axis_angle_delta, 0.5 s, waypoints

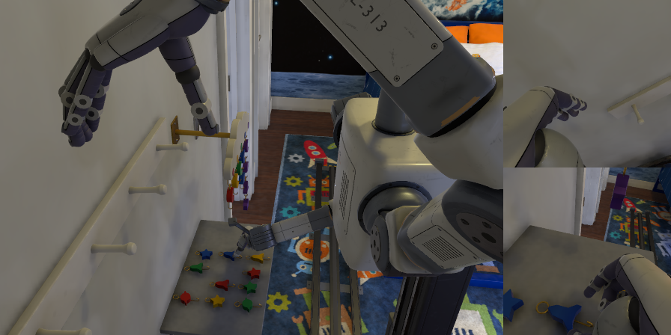R 368 -415 44, 48 -11 -87, -22 -98 0, 26, tips 15 18 124, 15 76 125, 6 43 74, -10 40 66, -21 39 59. L 413 368 921, 0 0 -100, -100 0 0, 96, tips 15 12 123, 21 -106 124, 4 -106 125, -13 -107 122, -28 -104 102. Base. Camera 310 763 1120, 1 -85 -53, -100 -1 0

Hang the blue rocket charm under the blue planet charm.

right position: 2.5 -0.5 -2.3; rotation: -0.05 -1.00 0.05 0.1; gripper: 1.6; thumb: 0.0 0.7 0.0; index: 0.0 -0.9 0.0; middle: 0.0 0.0 0.0; ring: 0.0 0.0 0.0; little: 0.0 0.0 0.0
left position: 0.0 0.0 0.0
base: 0.0 0.0 0.0
